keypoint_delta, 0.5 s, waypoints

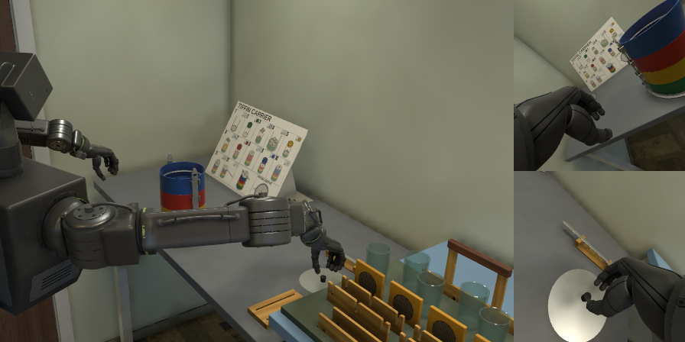R 187 776 1238, 0 100 0, 82 0 57, 26, tips 12 20 105, 18 59 105, 3 59 105, -10 59 102, -23 61 92. L -435 650 1540, 15 98 15, -68 21 -71, 24, tips 13 -21 105, 17 -58 105, 3 -58 106, -10 -58 102, -24 -60 92. Base. Camera 820, 1 38 93, 100 -2 0

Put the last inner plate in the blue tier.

R501500500495500498503500503t500499500i499500500m500501500r500500500l500500500 L489511507498501496506499500t500501500m500500500r499500501l500500500 B500500500
